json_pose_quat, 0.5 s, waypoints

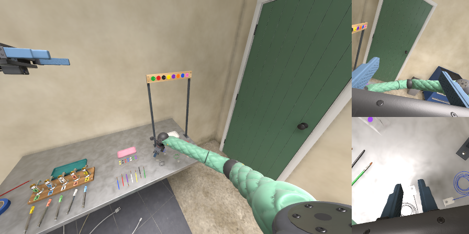R 853 -153 69, 22 31 -93, 81 -58 -1, 29. L 645 140 819, -2 -100 -7, -98 0 22, 110. Camera 142 -41 846, 79 -33 -51, -39 -92 0
{"right": {"position": [0.853, -0.153, 0.069], "rotation": [0.091, -0.873, -0.448, -0.171], "gripper": 0.029}, "left": {"position": [0.645, 0.140, 0.819], "rotation": [0.535, 0.568, -0.462, 0.421], "gripper": 0.110}}

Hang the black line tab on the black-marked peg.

{"right": {"position": [0.853, -0.150, 0.043], "rotation": [0.094, -0.865, -0.464, -0.168]}, "left": {"rotation": [0.535, 0.567, -0.462, 0.422]}}
